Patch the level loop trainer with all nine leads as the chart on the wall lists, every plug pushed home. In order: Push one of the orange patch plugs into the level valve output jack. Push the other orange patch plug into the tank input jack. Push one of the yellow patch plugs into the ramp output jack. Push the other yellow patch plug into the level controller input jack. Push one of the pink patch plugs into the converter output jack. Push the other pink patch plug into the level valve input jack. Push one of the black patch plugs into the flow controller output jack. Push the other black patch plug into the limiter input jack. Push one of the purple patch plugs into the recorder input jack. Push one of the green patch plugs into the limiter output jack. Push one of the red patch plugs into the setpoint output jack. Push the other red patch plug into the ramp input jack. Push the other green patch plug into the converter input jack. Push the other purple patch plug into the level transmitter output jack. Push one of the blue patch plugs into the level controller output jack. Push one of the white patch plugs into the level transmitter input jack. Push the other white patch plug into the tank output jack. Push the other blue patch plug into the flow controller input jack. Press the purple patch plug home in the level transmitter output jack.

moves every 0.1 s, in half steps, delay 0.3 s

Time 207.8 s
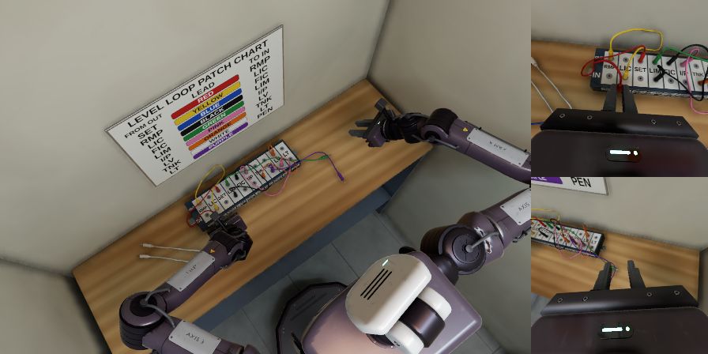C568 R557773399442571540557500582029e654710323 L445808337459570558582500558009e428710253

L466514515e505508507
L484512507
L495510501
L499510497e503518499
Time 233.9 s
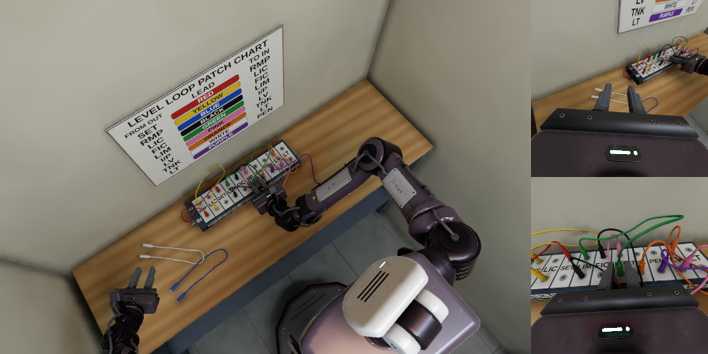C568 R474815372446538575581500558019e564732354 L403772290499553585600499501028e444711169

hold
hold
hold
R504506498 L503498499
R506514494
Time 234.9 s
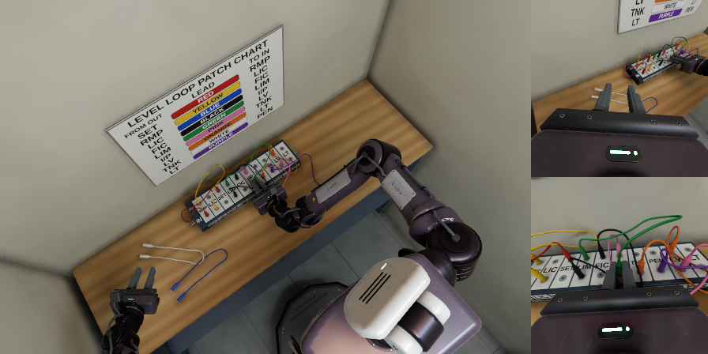C568 R474815372446536576582501558009e563733353 L403772289499553585600499501028e444711169

R504522498
R504514498
R504506498
hold
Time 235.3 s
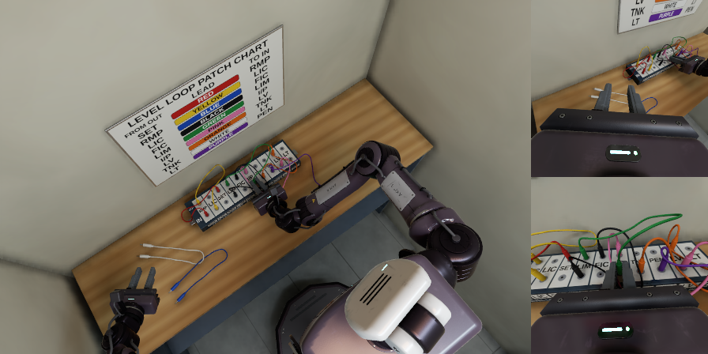C568 R474816372446535576582501558010e562733352 L403772289499553585600499501028e443711170

hold
hold
R504504498498500499500
hold
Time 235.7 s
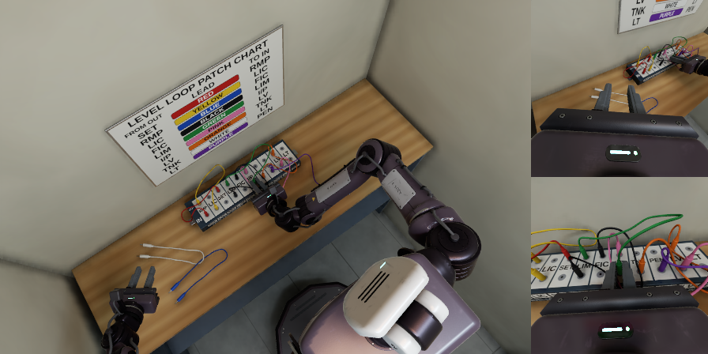C568 R474816373446537576582500558010e564733353 L403772290499554584600499501028e443711170

hold
R504500498500500500500
R503498499502500501512
R503496499
hold
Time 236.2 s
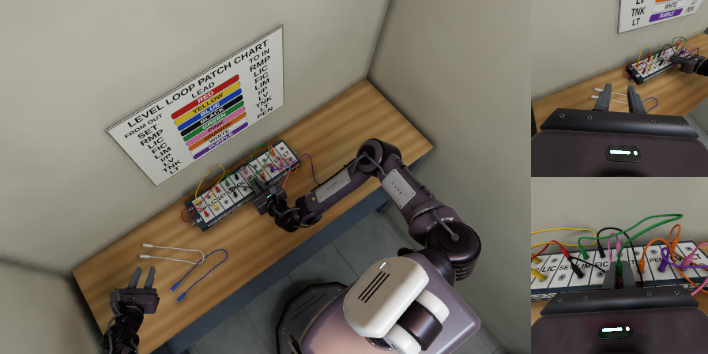C568 R474816373446538576582500558010e564733353 L403772290499553585600499501028e444711169

hold
hold
hold
R504498498
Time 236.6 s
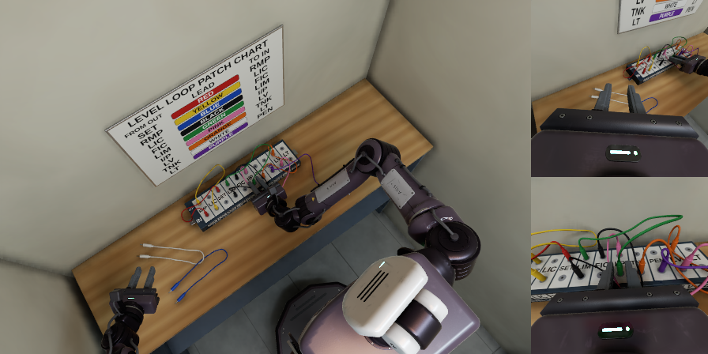C568 R474816373446537576582500558022e563733353 L403772290499553584600499501028e444711169

R510492490
R519482479
R533462459
R547444442498500499508
R564432445497496498500
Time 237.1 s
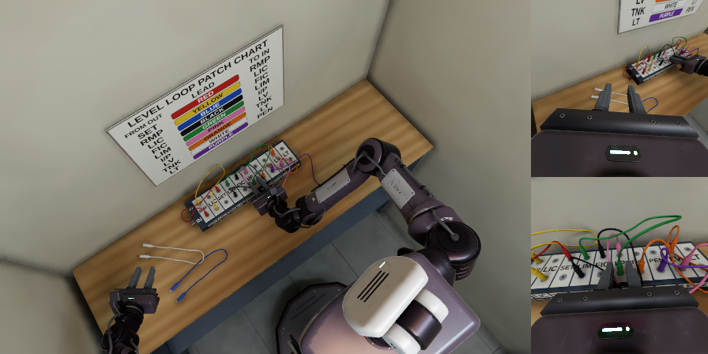C568 R474815372446537576582500558022e563732353 L403772290499553584600499501028e444711169

R577426459494494494500
R587428497492492491500
R590434531492490491500e631434529
R592436549492488491500e667442515 Le496498507
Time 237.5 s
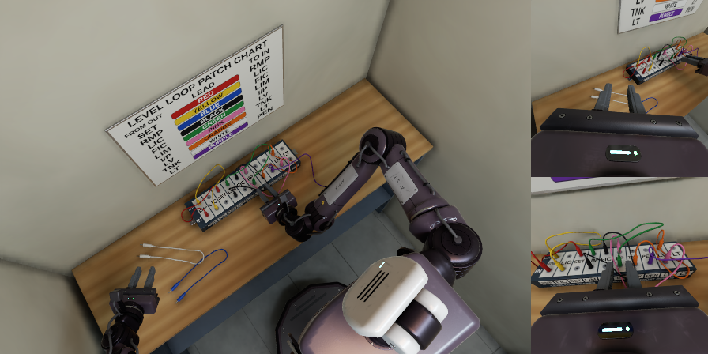C568 R482806362446538575581500558022e565721357 L403772290499553585600499501028e444711169

R593436551490488490500e693450489
R593436551490488490500
R592438549490488490500
R589440547492490491500
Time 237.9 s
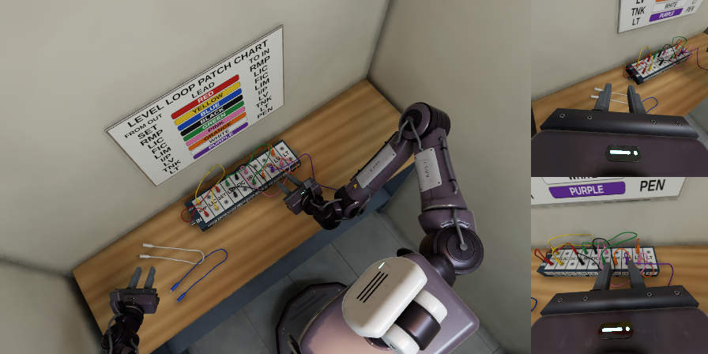C568 R503789365443548567576498565030e591705363 L403772290499554584600499501028e444712169

R584442546492490491500
R586444547490488490500
R591446550490488490500e582558402
R600470555490490490500
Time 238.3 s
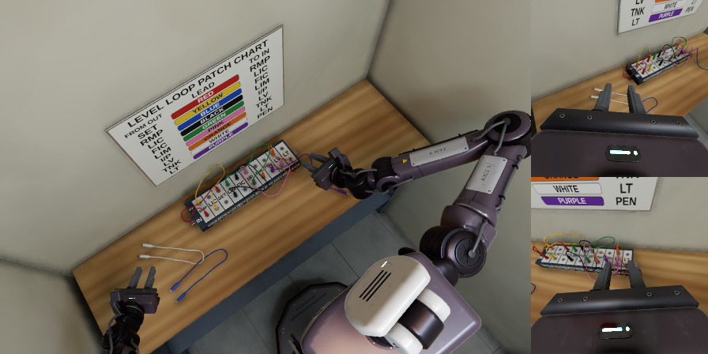C568 R522775375441556558570498572030e633700347 L403772290499553585600499501028e444711169

R605500558488490489500
R587522550492490491500
R569540537492492493500
R548536525496496495500
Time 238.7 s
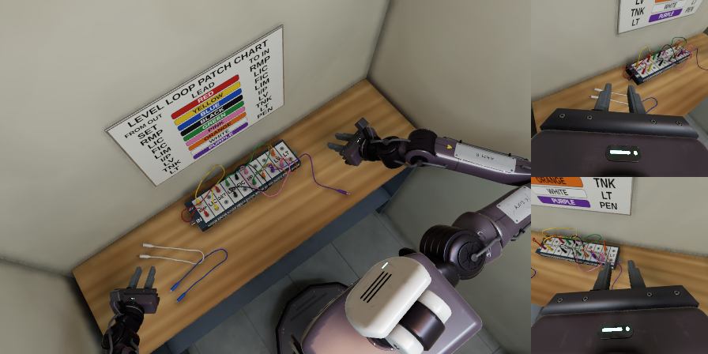C568 R541765386441565548562499578030e653713325 L403772290499553585600499501028e443711169

R530524515499498497500
R517512507
R508504502
R503500499500500500500
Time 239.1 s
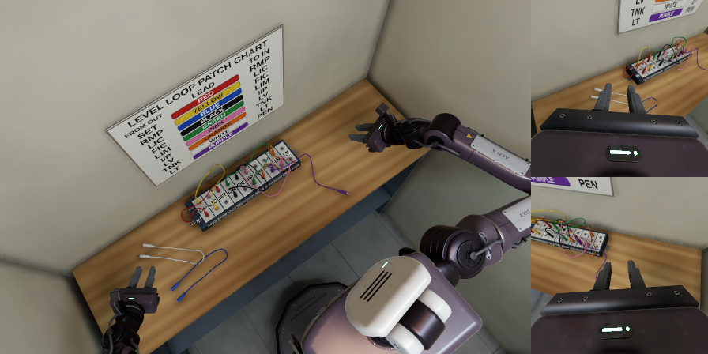C568 R557772394441570541557500582030e656715319 L403772290499554584600499501028e443711169

hold
hold
hold
hold
R501498498
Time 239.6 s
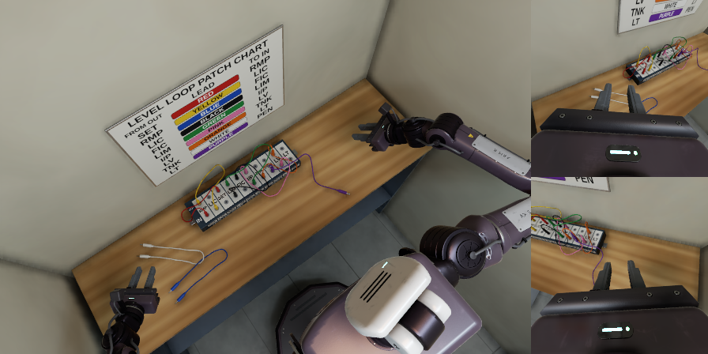C568 R559773396442570540557500582030e656714319 L403772290499554584600499501028e443711169

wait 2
B502500500
R501498498 B510500500
B519500500
B522500499
B515500499
hold
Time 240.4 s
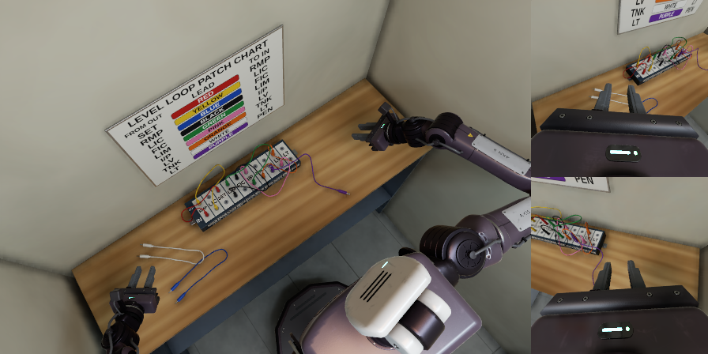C568 R559773396441570540557500582030e655714320 L403772290499553585600499501028e442711171

hold
hold
L507494492502500501500
hold
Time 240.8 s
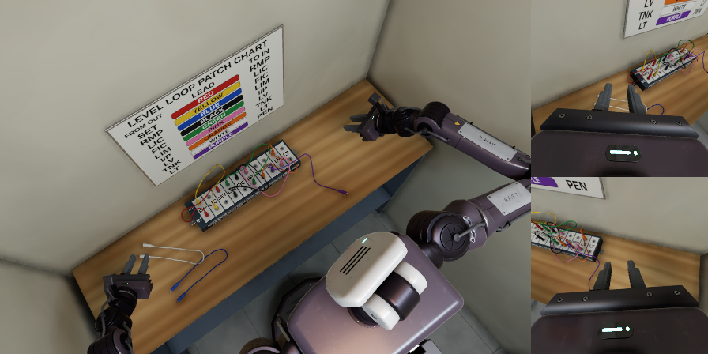C568 R553774404442571540557500582030e651714325 L397773299500554584600499501028e438711176

hold
hold
hold
hold
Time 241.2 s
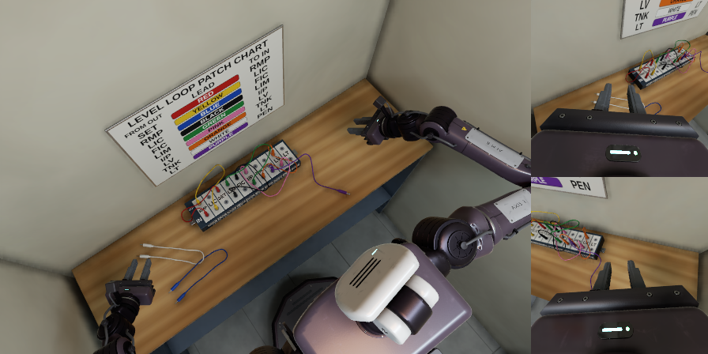C568 R555773401441570541557500582030e652714325 L400772295499553585600500501028e439711176

R504496493500500500500
R500502484499500495500 L503498499
R494508474495498485500
R492514458491498472500
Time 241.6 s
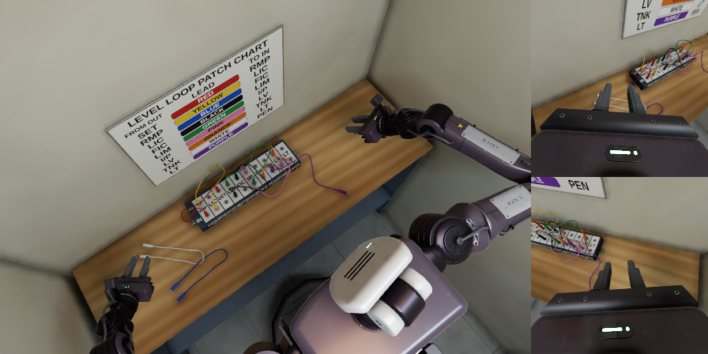C568 R555773402442570540557500582030e652714325 L399772297499553585600500501028e439711176

R492520447487496462500
R494526443485496459500
R497530445485496459500
R499534446485494459500
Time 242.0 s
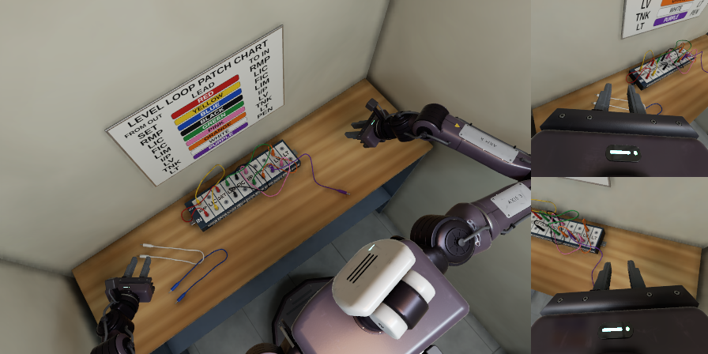C568 R554775396450578537556497583030e650712329 L399772297499553585600500501028e439711176

R501536450483496458500
R501538454483496458500
R500540456482494459500e392464571
R502544457479494460500e386470561
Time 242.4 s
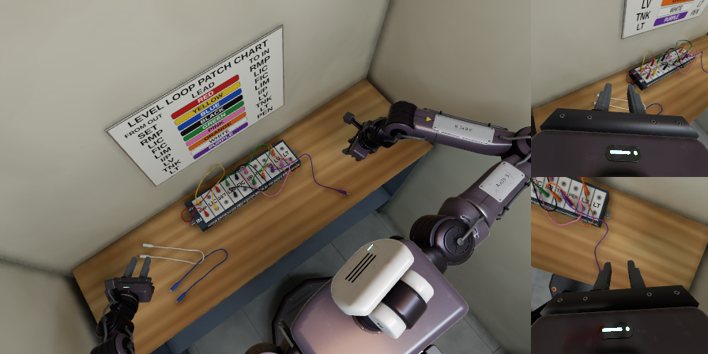C568 R552781386472592527552491585030e639704345 L399772297499553585600499501028e439711176

R504546461479494460500
R505546464478494462500e378494540
R505546468478494462500e372492530
R506548473476494461500e364494519
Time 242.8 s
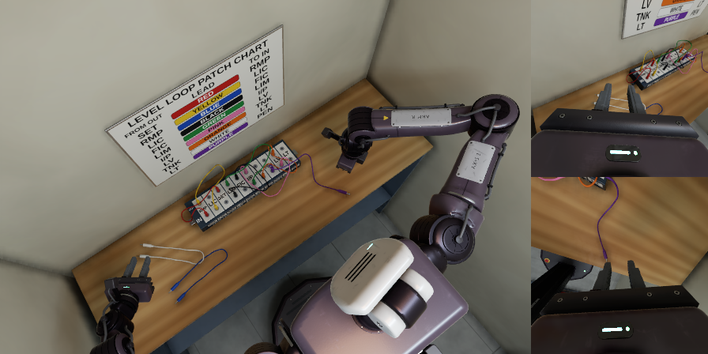C568 R552791375505599510544488589030e616696361 L399772297499553585600500501028e439711176

R506550478475496463500e366514508
R508550482477496464500e370534497
R509552484478494466500e375542485
R506544490483496477500
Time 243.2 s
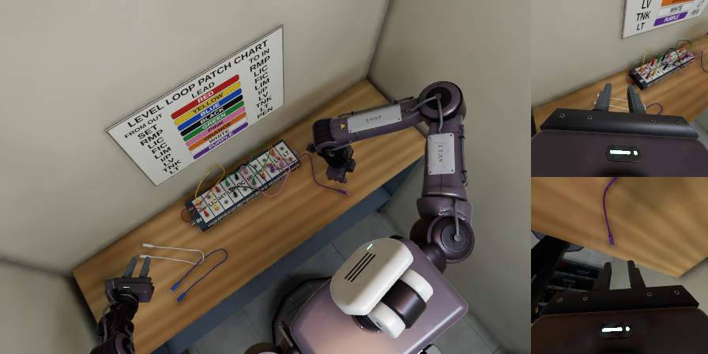C568 R552802368534594494537492592030e589695368 L399772297499553585600500501028e439711176

R503530495491498488500
R504516498
R505508499
hold
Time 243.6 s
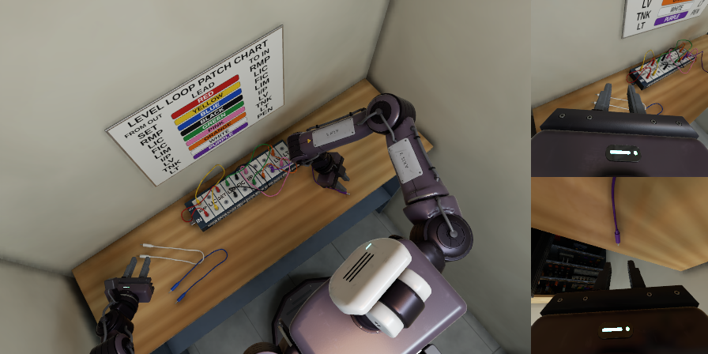C568 R553812365555581482533499594030e564703366 L399773297499553585600499501028e439711176

R502500501500500500500
hold
hold
hold
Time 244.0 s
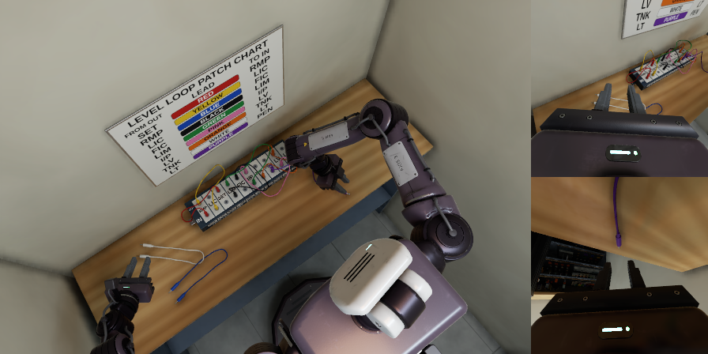C568 R554815365558579480533500594030e562706366 L399772296499553585600500501028e439711176

hold
hold
hold
hold
R504500500
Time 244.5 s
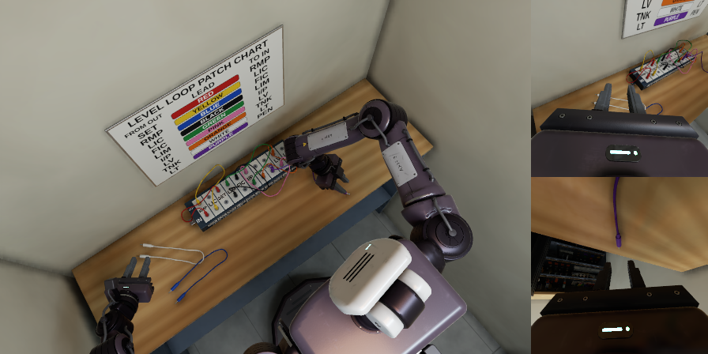C568 R553815365558579480533500594030e562706366 L399772297499553585600499501028e439711176

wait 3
R503520499500502500493
R502540501500504500500
R503554502
R504556500 L503498499
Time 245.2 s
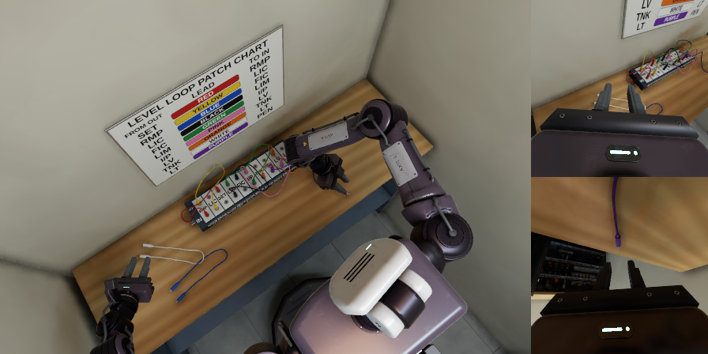C568 R553815365558579480533500594030e562706366 L399772297499553585600499501028e439711176

R503546499
R501528498
R503512499
R504506498
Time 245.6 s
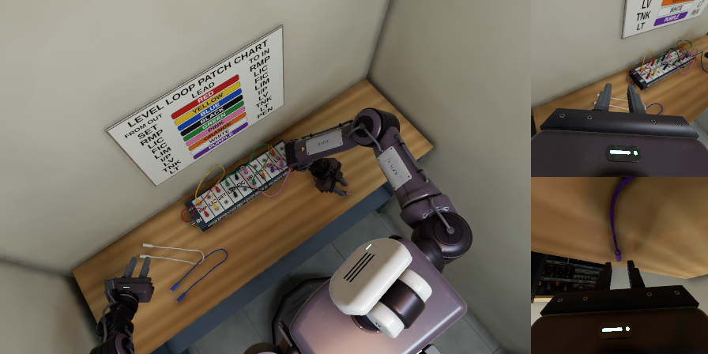C568 R554824366558579478535500594028e558714364 L399772297499553585600499501028e439711176

R504506498499500502478
hold
hold
R504506498502500501500
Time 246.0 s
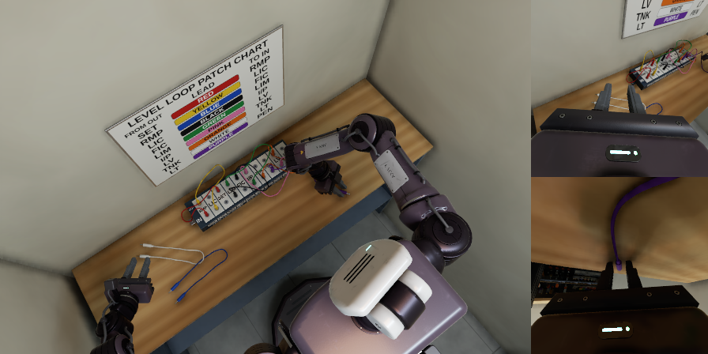C568 R553829366558579479535500594022e557717363 L399772296499553585600499501028e439711176

hold
hold
R504488498
R503468499501500503500
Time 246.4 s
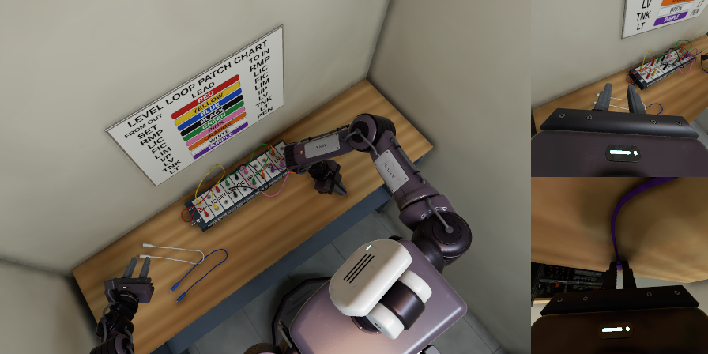C568 R553829366558579479535500594010e557717363 L399772296499553585600499501028e439711176

R498446499505500512500
R495434497509500524500
R490436497512500535500
R488444497512500539500e600434511
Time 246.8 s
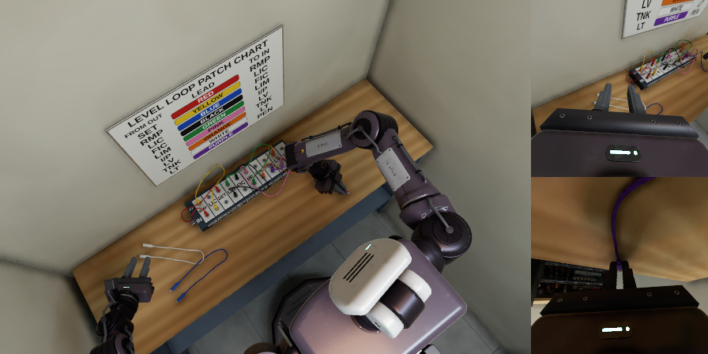C568 R553826366557579479535500594010e559714364 L399772297499553585600499501028e439711176

R484448500512502539500
R480448502514502540500e607472495
R472452509514500540500e605494489
R467460518514500540500e592510484
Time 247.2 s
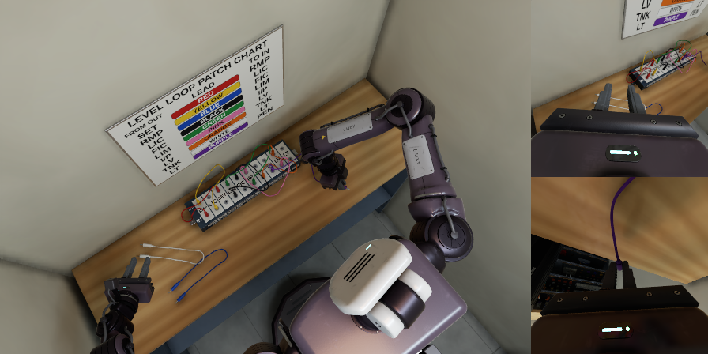C568 R551813365537592487535499594010e579699369 L399772296499553585600499501028e439711176

R461474528515500539500e586526483
R456484537514500540500e568536482
R454494540514500540500e559532481
R453498542514500540500
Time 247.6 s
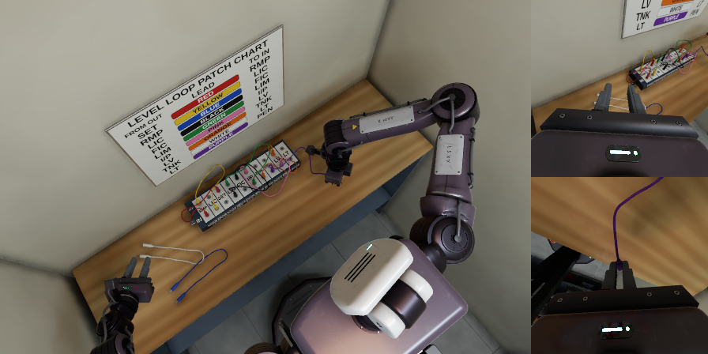C568 R544803368508600497535500594010e603696366 L399772296499553585600499501028e439711176

R453500542514500540500
R453500542514500540500
R454500540515500541500
R452498539515500541500
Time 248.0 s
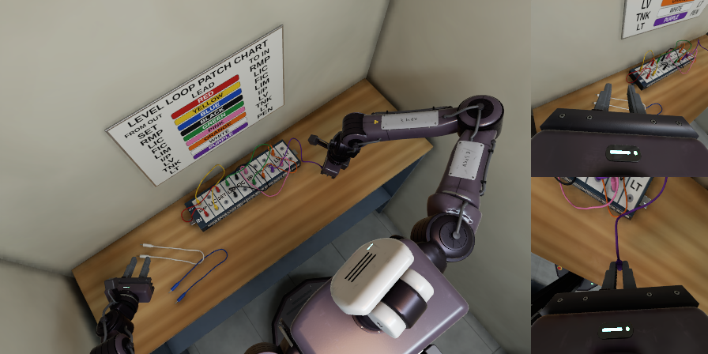C568 R534800377478597508536500593010e616702361 L399772297499553585600499501028e439710176

R450496538515498541500
R448496537514498540500
R448494537512500539500
R446494533511500537500
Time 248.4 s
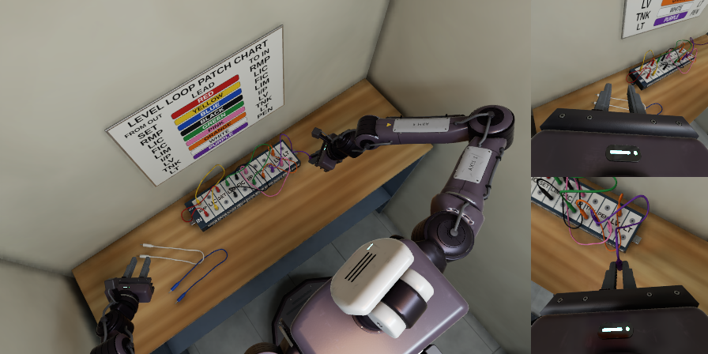C568 R525800385454587518536500593010e623706358 L399772297499553585600499501028e439710176

R455496525509500524500
R469498517e473506515
R483498509501498503500e476496514
R495500501e490498506
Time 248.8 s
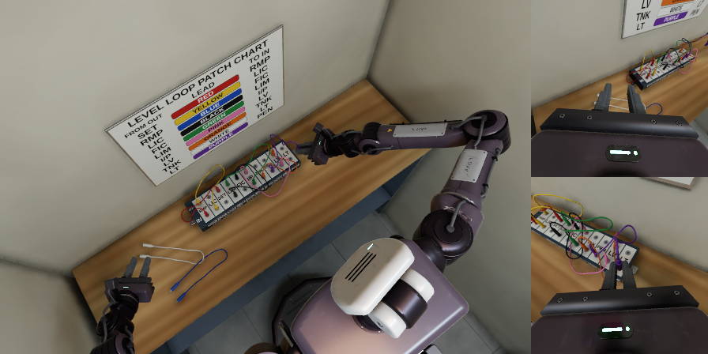C568 R513799394431568526536500593010e622711358 L399772297499553585600499501028e439710176

R499500497e494502503
hold
hold
hold
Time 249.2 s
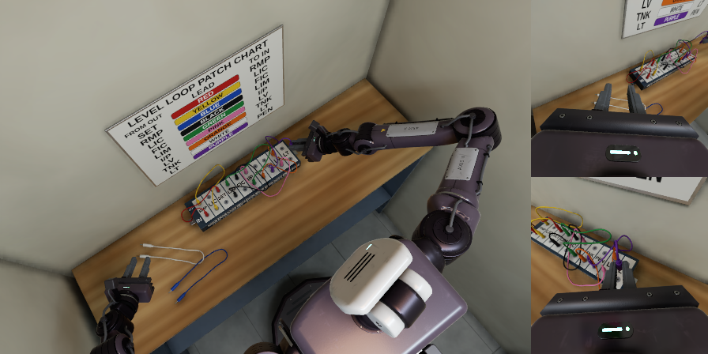C568 R507799398426562528535500594010e618712360 L399772297499553585600499501028e439711176

hold
hold
R503498499
hold
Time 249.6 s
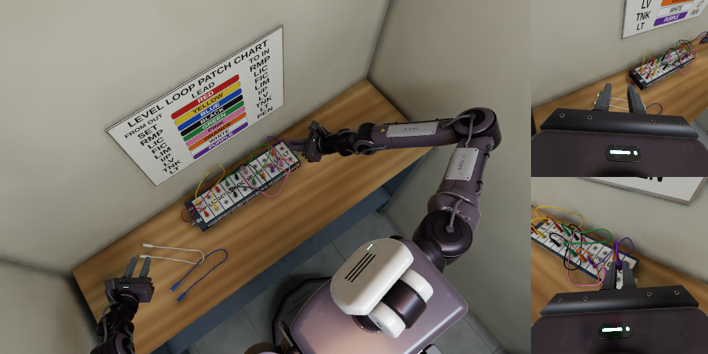C568 R507799398426562527535500594010e618712360 L399772297499553585600499501028e439711176

hold
hold
hold
R490520510
R478540522501502503500
